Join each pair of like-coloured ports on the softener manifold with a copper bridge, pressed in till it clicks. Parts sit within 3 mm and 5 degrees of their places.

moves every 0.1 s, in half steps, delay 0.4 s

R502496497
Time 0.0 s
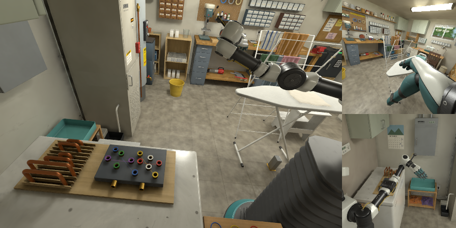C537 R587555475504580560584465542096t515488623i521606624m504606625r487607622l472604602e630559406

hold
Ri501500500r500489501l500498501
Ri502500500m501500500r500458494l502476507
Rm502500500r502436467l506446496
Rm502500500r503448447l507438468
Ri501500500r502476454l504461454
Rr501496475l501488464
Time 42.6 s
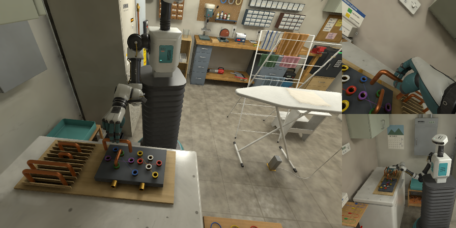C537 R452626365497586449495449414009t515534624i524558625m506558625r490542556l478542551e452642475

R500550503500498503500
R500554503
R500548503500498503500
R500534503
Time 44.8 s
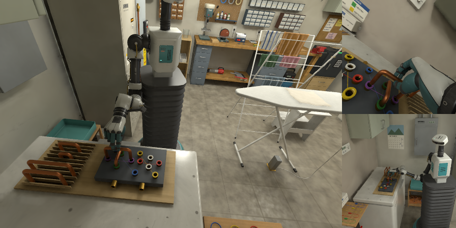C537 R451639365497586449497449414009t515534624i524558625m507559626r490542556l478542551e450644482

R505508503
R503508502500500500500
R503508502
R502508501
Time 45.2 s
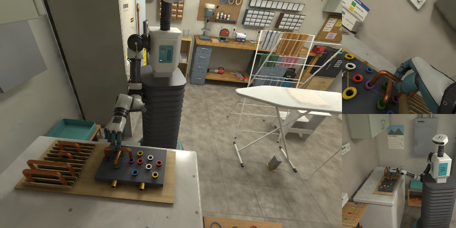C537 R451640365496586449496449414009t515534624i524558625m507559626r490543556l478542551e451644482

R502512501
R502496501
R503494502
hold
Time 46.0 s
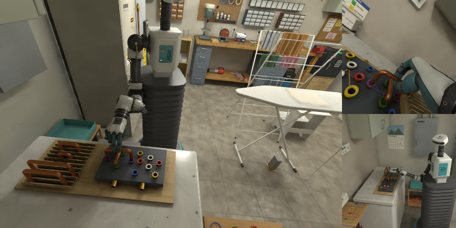C537 R451642365496586449496449414009t515534624i524559625m507559626r490543556l478542551e451644483

R502486501t503521492m499488494
R502482501
R500484503
hold
hold
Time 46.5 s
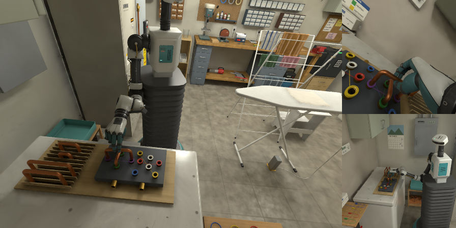C537 R451641365496586449496449414009t515534624i524558625m507559626r490543556l478542551e451644483

R503496502
hold
hold
R502498501499502502500
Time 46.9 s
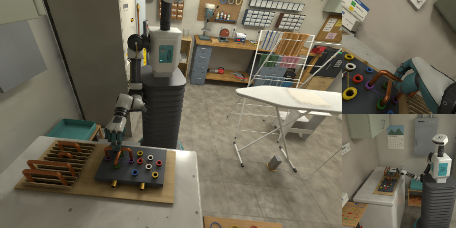C537 R451639365496586449496449414009t515534624i524558625m508559626r490543556l478542551e451644482

R502502501497506500500
R502506504496506502500
R502508504497504500500
R502508504
R502508501
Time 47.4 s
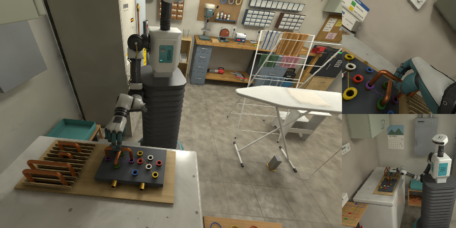C537 R451639365495586449496449414009t515534624i524558625m508559626r490543556l478542551e451644482

R502508501
R502508501
R500508503
R502508504
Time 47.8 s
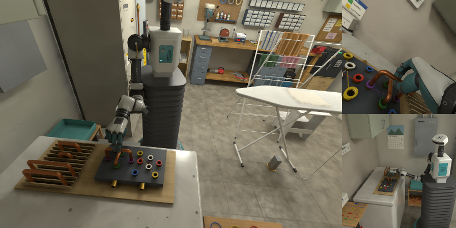C537 R451641365493585448494448415009t515534624i524558625m508559626r490543556l478542551e453645483

hold
R503500502
R502498501
hold
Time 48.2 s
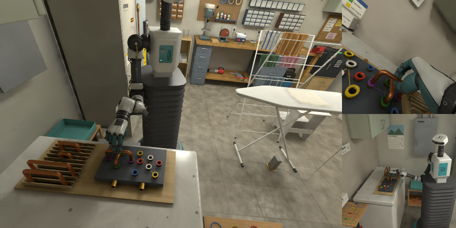C537 R451644365494585448494448415009t515534624i524558625m508559626r490543556l478542551e452645484

hold
hold
Rt503516494i498492497m498491496
Rt501505499i499497499m499497499
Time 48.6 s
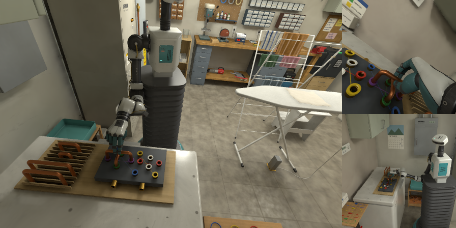C537 R451645365493585448494448415009t515534624i524559625m508559626r490543556l478542551e452645485

Rt500499500i500501500m500501500
Rt500497500i500503500m501503500
Rt500497500i500504500m501504500
hold
Rt500499500m500503500r500499502l500499501
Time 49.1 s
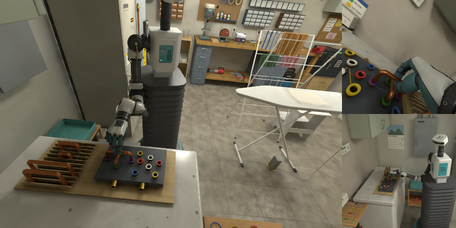C537 R451645365494585448494448415012t515533624i524559625m507560626r490543556l478542551e452645485

hold
Rm499501499r500498506l501498505
R503486507r500499504l501499504
R504478512
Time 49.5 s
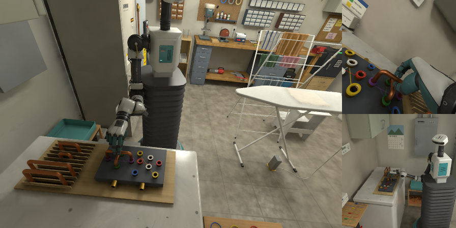C537 R451645365494585448494448415018t515530624i524563625m508564626r490542556l478541551e452645485

R502474511510498497500m499500500r500500502l500500502
R501480506520498497500r500500502
R501480498523496495500r500500502l500500502
R501488498522496496500r500500502
R501490498514498498500r500500502l501500502
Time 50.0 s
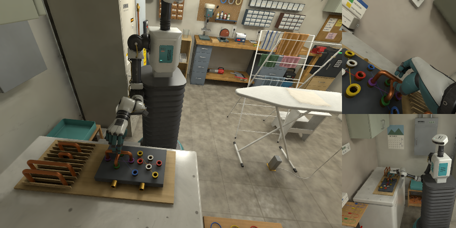C537 R452643366494585448494448415018t515530624i524563625m507564625r490541562l478540556e452645484

R502494501r500500502
hold
hold
R502498501t500504500i500495500m500496500
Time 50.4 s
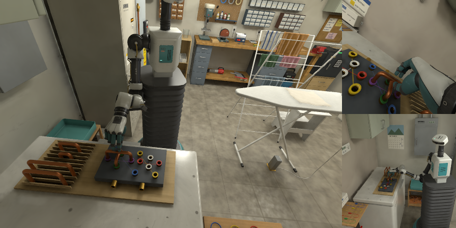C537 R452640366498592461495461408019t515530624i524563625m506564625r490541564l478540558e451642477

R502502501500498500500
R500506500i500495500m500496500
R500508500t500503500i500495500m500495500
R502508501t500503500i500495500
R502508501i500494500m500495500
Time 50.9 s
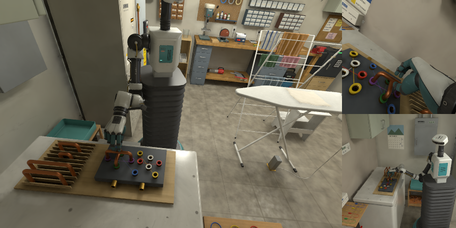C537 R452640366498593462494462408017t515531624i524563625m506564625r490541566l479539559e451642477

R503508502t500503500i500499500m500495500
R503512502t500503500m500501500
R502518504t500503501m500501500
R502522504t500504500
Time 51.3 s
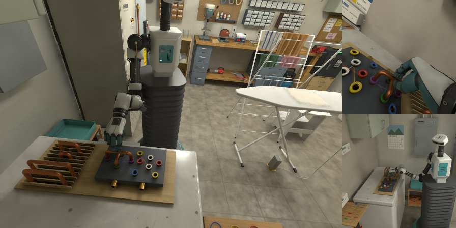C537 R451642366498593462495462408006t515536624i524556626m506557625r490541566l479539559e451643478

R502524501t500506498i499495498m500495498
R502528501i498494498r500500499l500500499
R502532501t500504498
R502536501r500500498
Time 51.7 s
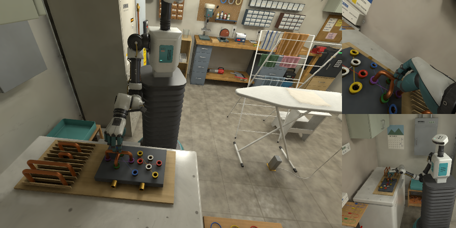C537 R452643366498592461495461408003t515539624i524556626m506558625r490541566l479539559e451643478

R502540501l500500499
R502544501
R502548501
R502552501
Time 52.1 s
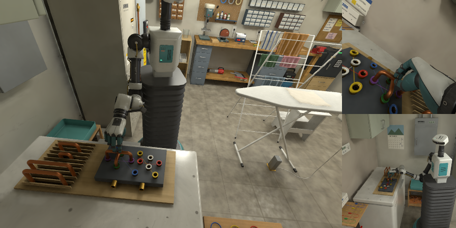C537 R452643366498591460495460409002t515540624i524556626m506558625r490541565l479539559e450643479

R501500496502500501500
hold
R502502494
Ri500497499m500498499
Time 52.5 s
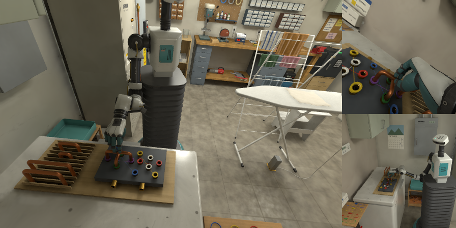C537 R452643366498591458495458409002t515540624i523556626m506559625r490541564l478539558e450643479

hold
hold
R503484500i500498500m500499500
R498464499503500500500t500497500i500504500m500504500r500500501
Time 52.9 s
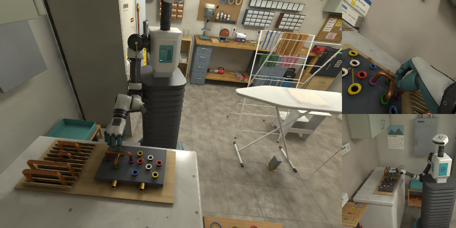C537 R452643365498591458495458409000t515540624i523553625m506555624r490541564l478539558e450643479

R471454496508500499500t500488501i501511501m500510501r500500502l500500501
R440464499518500498500t500484501i500515500m500513501l500500502
R410478499527500500500
R394490501533500499500i500506500
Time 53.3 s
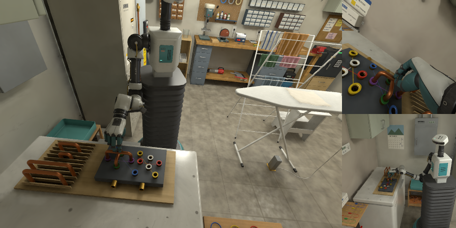C537 R452642365498591459495459409000t515541623i523553625m506555624r490541564l478539558e450643479

R388496499533500499500l501500500
R390496500533502499500
R392496499533502499500
R392496499533500499500
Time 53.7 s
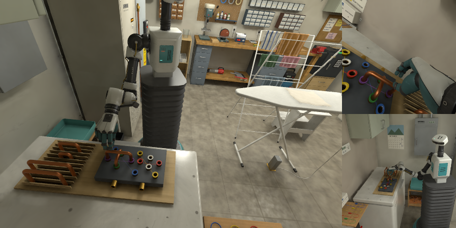C537 R442636365499595469495469405023t515528624i524566625m506567625r490541565l478539559e439639471

R391498498533500499500
R390498500533500499500
R394498498533500499500
R402498499530500499500
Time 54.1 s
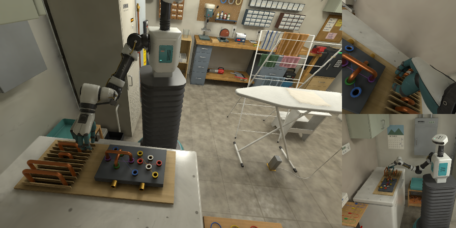C537 R417637365500600494494494400027t515526624i524568625m506568625r490541566l479539559e414624463

R424498500524500500500
R447498502516502502500
R474496501509500501500
R492496504
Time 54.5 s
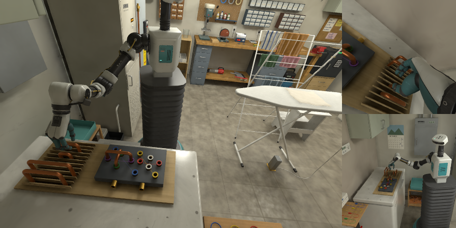C537 R398637365501599514494514401027t515526624i524568625m506568625r490541566l479539559e408615457

hold
hold
hold
R500512503
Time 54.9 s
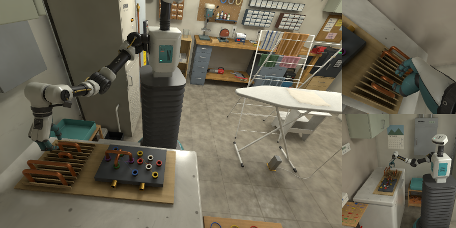C537 R386637365502596526494527404027t515526624i524568625m506568625r490541566l479539559e409606449

R500530503
R502548504497500500500
R502552504
R502546504
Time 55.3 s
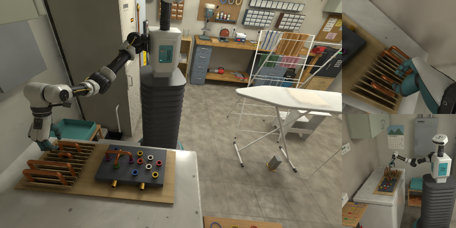C537 R386637366502596527494527404027t515526624i524568625m506568625r490541566l479539559e410606449

R502532504
R502516504
hold
hold
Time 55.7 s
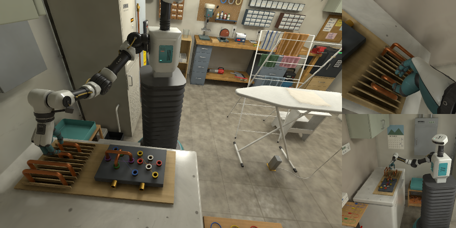C537 R386647366502597526494526404027t515526624i524568625m506568625r490541566l479539559e410610451

hold
hold
R503512507
R504528508
